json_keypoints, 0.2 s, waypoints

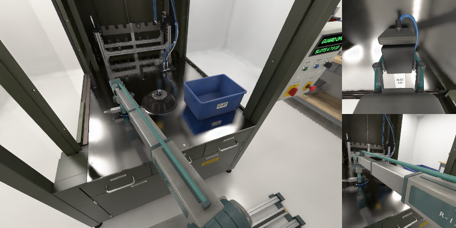R 967 209 40, 0 0 -100, -100 -2 0, 53. Camera 33 143 801, 68 -24 -69, -33 -94 0
{"arm": {"points": [966.8, 209.6, 160.0, 1003.6, 210.0, 40.0, 930.1, 208.6, 40.0]}}

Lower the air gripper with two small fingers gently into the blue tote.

{"arm": {"points": [966.3, 205.5, 196.0, 997.2, 205.8, 76.1, 935.8, 204.6, 76.0]}}
